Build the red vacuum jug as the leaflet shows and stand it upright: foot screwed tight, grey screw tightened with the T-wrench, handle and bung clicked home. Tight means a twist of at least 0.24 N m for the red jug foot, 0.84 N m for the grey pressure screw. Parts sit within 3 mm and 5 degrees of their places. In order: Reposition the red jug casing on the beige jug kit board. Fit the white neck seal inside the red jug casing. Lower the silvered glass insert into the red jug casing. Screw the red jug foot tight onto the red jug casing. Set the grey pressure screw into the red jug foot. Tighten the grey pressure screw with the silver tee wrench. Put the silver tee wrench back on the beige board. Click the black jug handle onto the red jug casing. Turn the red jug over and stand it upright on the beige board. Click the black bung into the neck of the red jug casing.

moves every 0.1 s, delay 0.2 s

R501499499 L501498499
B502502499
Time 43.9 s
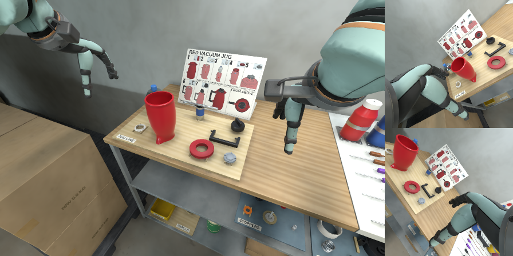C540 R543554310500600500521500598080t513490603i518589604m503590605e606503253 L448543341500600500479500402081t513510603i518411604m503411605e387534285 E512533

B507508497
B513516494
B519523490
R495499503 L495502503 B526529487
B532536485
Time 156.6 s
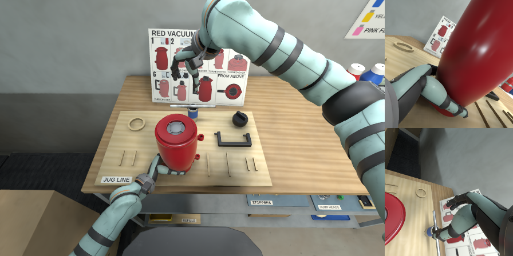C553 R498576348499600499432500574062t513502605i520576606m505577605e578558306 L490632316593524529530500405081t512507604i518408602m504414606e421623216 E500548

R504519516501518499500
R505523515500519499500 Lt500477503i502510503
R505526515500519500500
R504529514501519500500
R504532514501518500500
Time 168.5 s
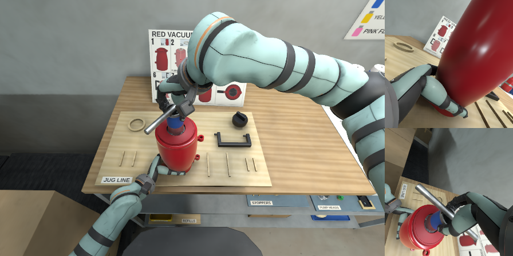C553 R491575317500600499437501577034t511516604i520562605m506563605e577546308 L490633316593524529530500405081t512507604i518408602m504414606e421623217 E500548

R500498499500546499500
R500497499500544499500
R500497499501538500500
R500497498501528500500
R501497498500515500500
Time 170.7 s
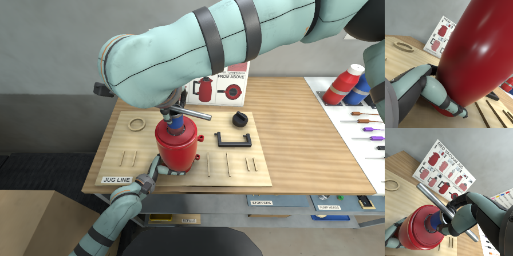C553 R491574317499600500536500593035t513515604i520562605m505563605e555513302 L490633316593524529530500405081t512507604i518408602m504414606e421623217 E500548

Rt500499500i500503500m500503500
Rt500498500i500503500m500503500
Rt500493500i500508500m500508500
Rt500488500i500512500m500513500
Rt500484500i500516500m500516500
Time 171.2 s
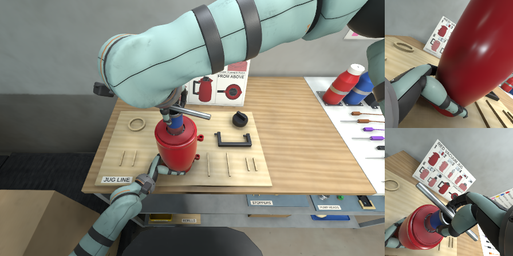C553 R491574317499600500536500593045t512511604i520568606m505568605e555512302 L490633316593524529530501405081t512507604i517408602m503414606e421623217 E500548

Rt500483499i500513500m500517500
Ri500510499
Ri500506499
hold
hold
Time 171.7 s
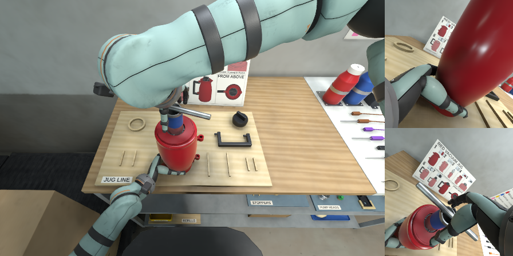C553 R491574317499600500536500593080t512491604i520587605m505589605e555512302 L490633316593524529530501405081t512507604i517408602m503414606e421623217 E500548

hold
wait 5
R501494499500499500500e501494497
R500486499500496500500e505489495
R501479499500494500500
R501476499500496500500
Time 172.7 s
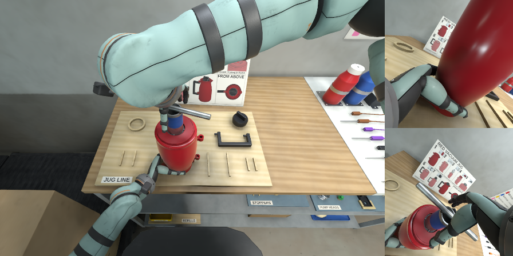C553 R491573317500600500535500594080t512490603i520589604m505589605e555509300 L490633316593524529530501405081t512507604i517408602m504414606e421623217 E500548

R501481499500493500500
R500490499500484500500
R500497499500473500500
R501499499500463501500e534543517
R501499498500458501500
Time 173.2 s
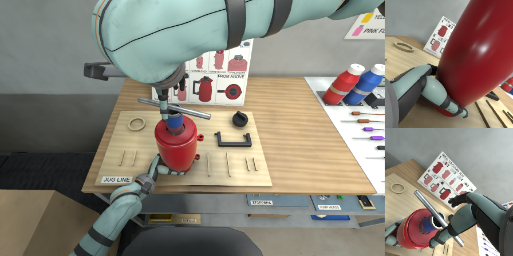C553 R491564317500600500519500598080t512490603i520589604m505589605e560509300 L490633316593524529530501405081t512507604i517408602m503414606e421623217 E500548

R501499498500457500500
R500499498500456500500e525554507 Li501509503
R500499499500456501500
R501500498500456501500e513548501
R501500498500456500500
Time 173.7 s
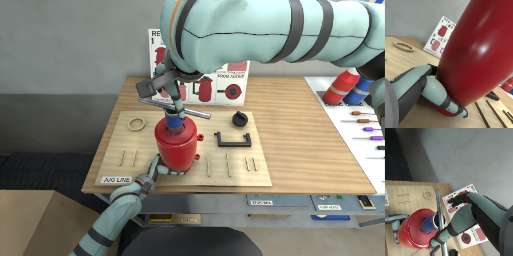C553 R490564316500600499444501583080t512490603i520589604m505589605e576534307 L490633316593524529530501405081t512507604i517408602m503414606e421623217 E500548

R501499498500456500500
R501498498500456500500e491526500
R501499498500460500500
R500500498500468501500
R500499499500480500500
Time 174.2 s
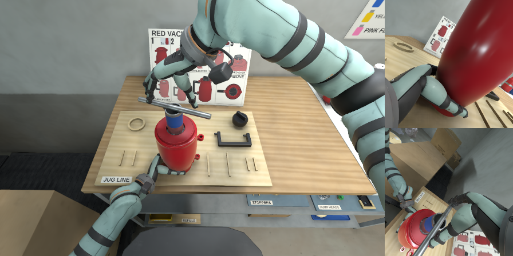C553 R491564316500600500400500506080t512490603i520589604m505589605e576556307 L490633316593524529530500405081t512507604i518408602m503414606e421623217 E500548

R501499499500492500500
hold
hold
hold
hold
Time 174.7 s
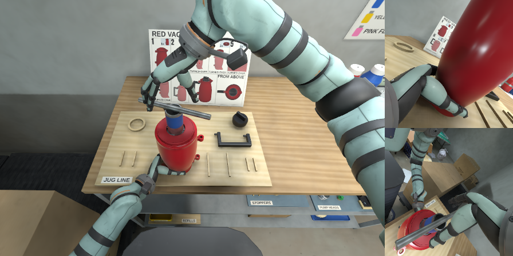C553 R491565316500600500402500481080t512490603i520589604m505589605e574557307 L490633316593524529530500405081t512507604i518408602m504414606e421623217 E500548

R500498499
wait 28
Lt501477503i501509503m499519499
hold
hold
hold
hold
hold
hold
hold
hold
hold
hold
hold
hold
hold
hold
Lt503477503
hold
hold
hold
hold
hold
hold
hold
hold
hold
hold
hold
hold
hold
hold
hold
hold
R501505499
R501512499
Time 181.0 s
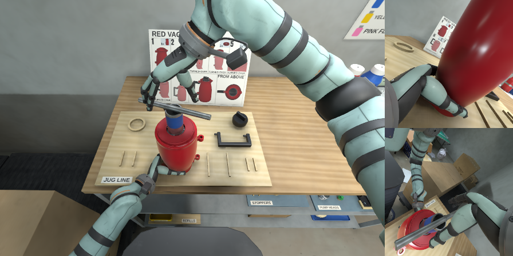C553 R491565316500600500402500481080t512490603i520589604m505589605e574557307 L490633316593524529530500405081t512507604i518408602m503414606e421623217 E500548

R500514499
R500514499
R501512499500501500500
R500509498500504500500
R500505498501512500500e504506498
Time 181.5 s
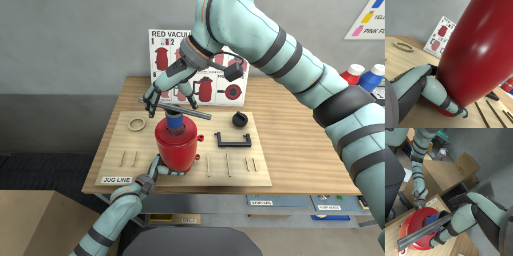C553 R491571316500600499402500481080t512490603i520589604m505589605e575561307 L490633316593524529530500405081t512507604i518408602m503414606e421623217 E500548

R500500499501520500500e507501499
R500498499500529500500
R500499498500536500500e509488500
R500499498500538500500
R499498499500539500500t501499500
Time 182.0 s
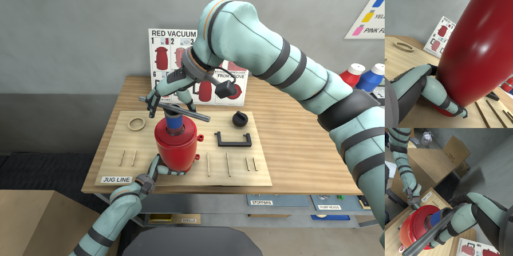C553 R491574316500600500401500512080t512490603i520589604m505590605e578562306 L490632316593524529530501405081t512507604i518408602m503414606e421623216 E500548

R499498499500539500500e494472504
R500498499500539500500t502500500
R500499499500540500500
R499499500500540500500
R499498500500539500500e473458500
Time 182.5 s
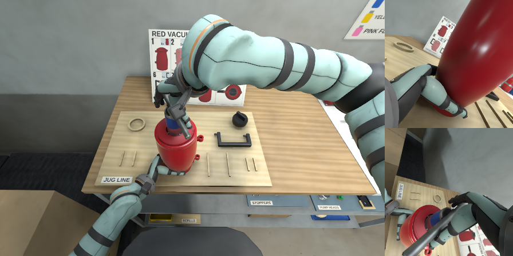C553 R490574316501600500435501576080t512489603i520589604m505590605e577548307 L490633316593524529530500405081t511507604i518408602m503414606e421623217 E500548

R500498499501539500500
R500498499501540500500t501501501
R500497500500540500500
R500498499499539500500e461455481
R500499499500538499500e459452473
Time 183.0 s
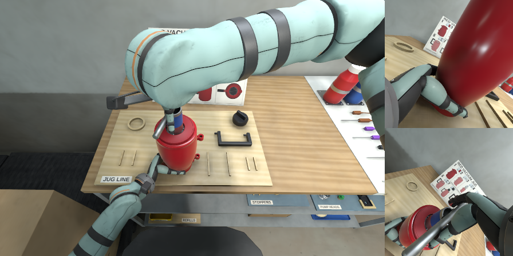C553 R490573317500600500513500599080t513490603i520589604m505590605e558517304 L490632315593524529530500405081t512507604i518408602m503414606e421623216 E500548

R501498499500532499500e461459471 Lt504476503i500509503
R501498499500524500500e470469473
R501497499500513501500t500501500
hold
hold
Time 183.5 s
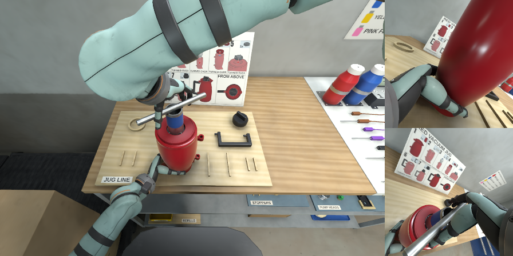C553 R491574317500600500564500577080t513490603i520589604m505590605e543500292 L490633316593524529530500404081t513507604i517408602m503414606e421623217 E500548

Rt500499500
hold
Rm501500500
Lt502477503
Lt503461501i500519504m500525498
Lt504444494i500530504m500531496
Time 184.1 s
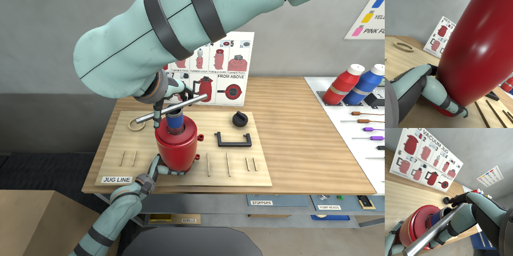C553 R490574317500600499566501575080t513489603i520589604m506590605e542499291 L490633316593524529530501405081t513507604i517408602m503414606e421623217 E500548

Rm499500500 Lt504443494i500530504
Lt504444493m500532496
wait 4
L502498500
hold
hold
R501491499500494500500e503492494
R501483499500489500500e507486491
R502478498500491500500e509487492
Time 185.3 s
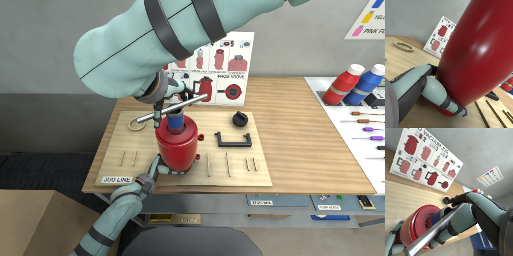C553 R490574317500600499566500575080t513489603i520589604m505590605e542499292 L490633316593524529530500405081t512505604i517410602m503414606e421623217 E500548

R501477499501493500500
R501486499500487500500
R501494499500478500500
R501499499500467500500
R501499498500459501500e543528524
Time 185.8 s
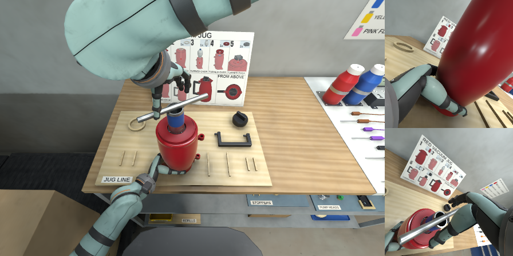C553 R490565317500600500549500587080t513489603i520589604m505590605e548493289 L490633316593524529530500405081t512505604i517410602m503414606e422623217 E500548

R501499498500456501500e548541527
R502499498500455500500
R502499498499455500500
R501499498499455501500
R501500499500455501500
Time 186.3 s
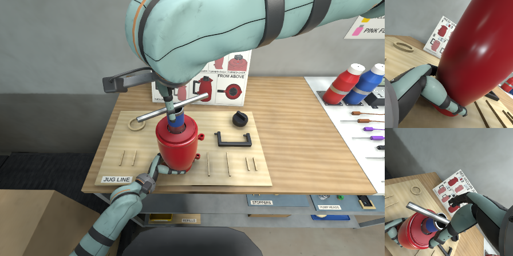C553 R490564317501600500476500597080t513489603i520589604m505590605e569509300 L490632316593524529530500405081t512505604i517410602m503414606e421623217 E500548

R502500499500454501500e523547507
R502499498499454501500
R501499498499455501500
R501499499499455500500
R501499499499455500500e486528507
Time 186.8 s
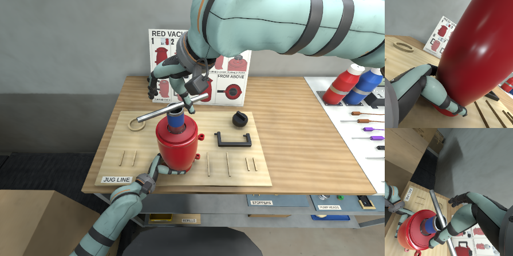C553 R490565316501600500410500543080t513489603i520589604m505590605e584533304 L490633316593524529530500405081t512505604i517410602m503414606e421623217 E500548

R501499499500455500500
R501500499500454500500
R501499499499455500500 Lt503445493m500533496
R501498500500456500500
R500499500500463500500
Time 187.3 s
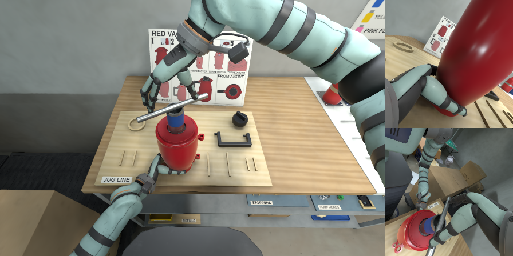C553 R491565316500600500409500459080t513489603i520589604m505590605e576545308 L490632316593524529530500405081t512505604i517410602m503414606e421623217 E500548

R500499499500473499500e472503502
R501499499501485499500
hold
hold
hold
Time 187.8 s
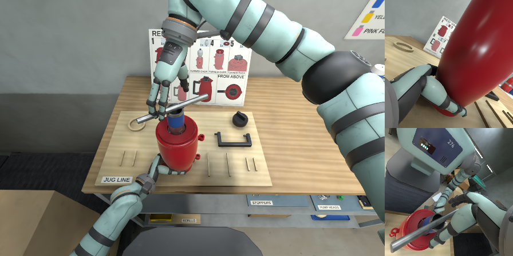C553 R491565317499600500447499415080t513489603i520589604m505590605e563546309 L490633316593524529530500405081t511505604i517410602m503414606e422623217 E500548

hold
Re498504500
R501498499
hold
hold
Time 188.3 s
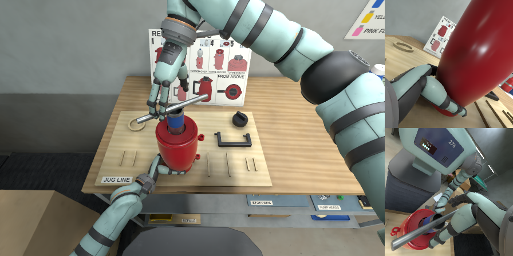C553 R491565317500600500448500415080t513489603i520589604m505590605e562546309 L490633316593524529530500405081t511505604i517410602m503414606e421623217 E500548

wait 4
R502505499
R503512499
R503514499
R502514499
R501512499500502500500
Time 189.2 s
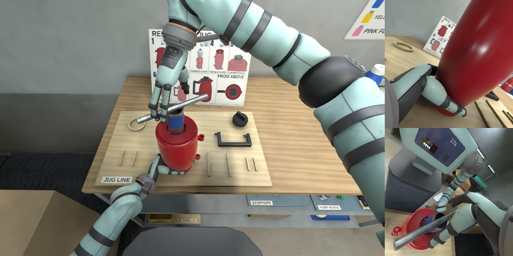C553 R492568317500600500448500415080t513489603i520589604m505590605e563549309 L490633316593524529530500405081t511505604i517410602m503414606e421623217 E500548

R500509499500505500500
R501505499500512500500
R501501498500520500500
R501499498500529500500e519513497
R501498498500536500500
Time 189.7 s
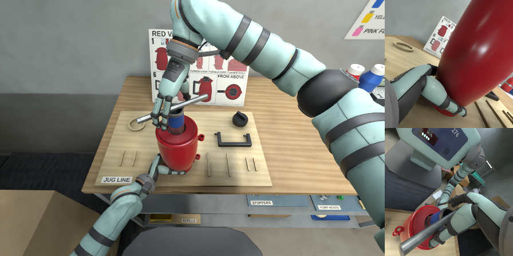C553 R492574317500600500440500420080t513489603i520589604m505590605e565555309 L490633316593524529530500405081t511505604i517410602m503414606e421623217 E500548

R500498498500539500500
R500498498500540501500
R500499498500540501500e521499495
R500499498501540500500
R500499499501540500500 Lt506445494
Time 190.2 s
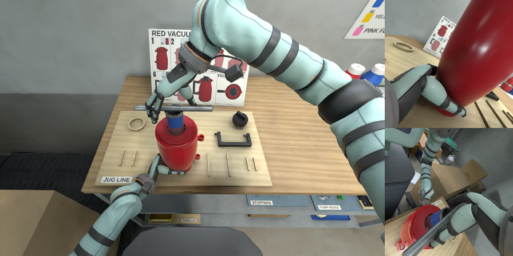C553 R491574316501600499403500475080t513489603i520589604m505590605e577558307 L490632316593524529530500405081t510505604i517410602m503414606e421623217 E500548

R499498499500540501500e507483500
R500498499500540501500
R500499499500540500500
R500499499500540500500t503501501e487470503
R499499500500541500500
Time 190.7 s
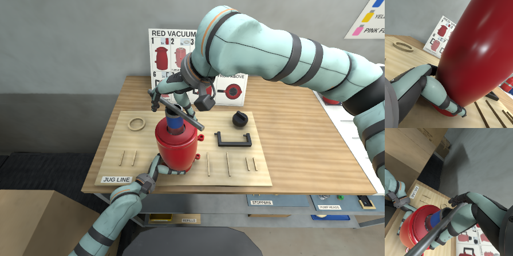C553 R491574316500600500413500549080t511489603i520589604m506590605e583549306 L490632316593524529529500404081t510505604i517410602m503414606e421623217 E500548

R500499500500541500500t505502501m497499500
R500499500501541500500
R500499500501541500500t507503501 Lt507445493
R501499500500541500500m496499500
R501499500500535499500t508503501e466466490
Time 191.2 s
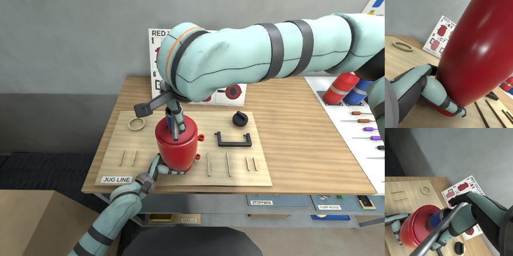C553 R491574317500600499471500596080t509488602i520589604m507590605e572529306 L490632316593524528529500404081t510505604i517410602m503414606e420623218 E500548

R501498499500526499500t509502501m495499500
R502498499500515500500t510502501m494500500
R502499499501507500500t511501501m494500501
Rt511501501m494500501
Rt512502501m493499501
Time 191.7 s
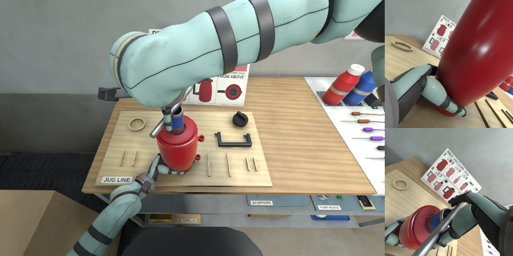C553 R491574317500600499522501598080t509490603i520589604m507589605e559514302 L490633316593523527528500404081t510505604i517410602m503414606e420623218 E500548

Rm493499500
Rt513503501m493499500
hold
Rt513503501 Lt508445493
hold
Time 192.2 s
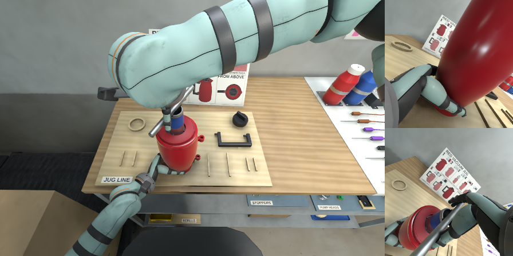C553 R491574317500600500522500598080t511489603i520589604m506590606e558513302 L490633316593524527528500404081t510505604i517410602m503414606e419622219 E500548

Rt512504500
Rt510504500
Rt510504500
Rt507503500
Rt506503500
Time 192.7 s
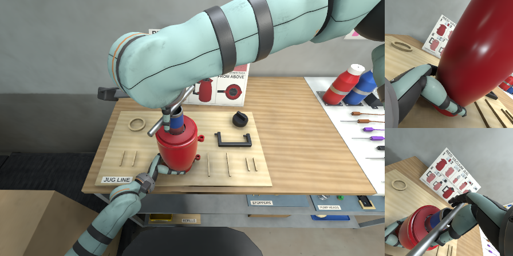C553 R491574317500600500522500598080t514491603i520589604m505590606e558513302 L490633316593524527527500404081t511505604i517410602m503414606e419622219 E500548

Rt502503500
Rt500503500m495498500
Rt504502500
R501498499500502500500
Rm497497500
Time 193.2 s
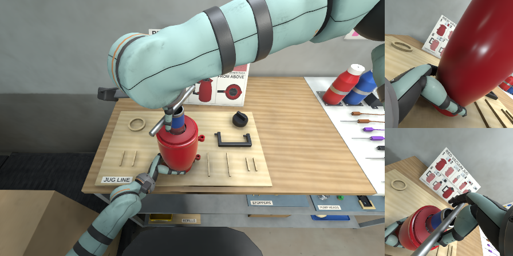C553 R491574317500600500523500597080t510492602i520589604m504591605e558513302 L490633316593524527528500404081t511505604i517410602m503414606e420623218 E500548

Rt505501500
Rt507501500m498497500
Rt506501500
Rt503501500
Rt505500500m498498500
Rt506500501m498498501
hold
Rt504501501m498498501
Rt506501500m498498501
Rt505502500
Rt506502500
hold
Rt504501500
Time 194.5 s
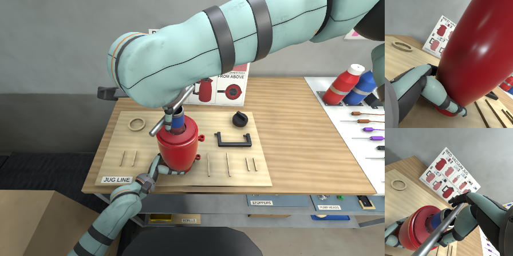C553 R491574318500600500523500597080t511493602i520589604m505590605e558513302 L490633316593524528528500404081t512505604i517410602m503414606e420623218 E500548

hold
Rt502501500m498498500
Rt506500501
Rt506500500
Rt505501500
hold
Rt501501500
Rt505500500
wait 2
Rt503500500
Rt505500500
Rt505500501
Rt504500501
Rt506500501m497499500
hold
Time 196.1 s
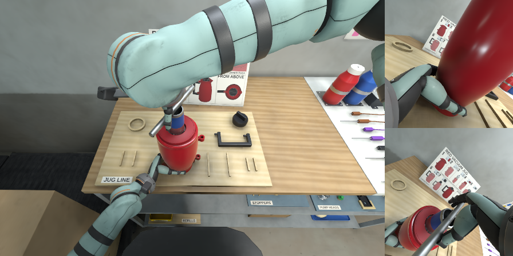C553 R491574318500600500523500597080t511494602i520589604m506589605e558513302 L490633316593524528529501404081t511505604i517410602m503414606e420623218 E500548

Rt506500500m497500500
hold
Rm497501500
hold
Rm496501500
hold
Rm496501500
hold
hold
hold
Rm497501500
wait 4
R501499499500507500500
R501499499500513500500
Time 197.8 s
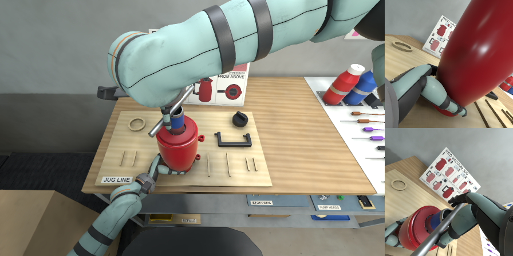C553 R491574318500600500523500597080t510494602i520589604m505590606e558513302 L490633316593524528528500404081t511505604i517410602m503414606e420623218 E500548

R501499498500518500500 Lt509445493i500528504
R501499499501521500500t508499500m495500499e477478486
R502499499501520499500e476476483
R502499499500516500500m494500499e480480484
R502499499500510500500t512499501m492500500
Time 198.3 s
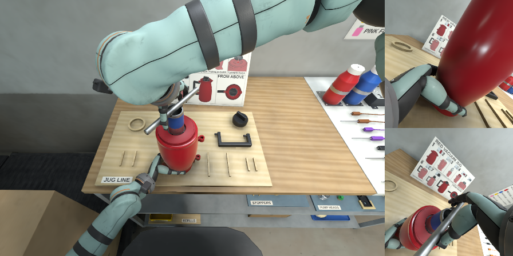C553 R491574318500600500543500590080t508494602i520589604m507590605e551507299 L490633316593524527528500404081t511505604i517410602m503414606e419622218 E500548

R502498499t514499501
hold
Rm491499501
Rt515499501m490499501
Rm489499500
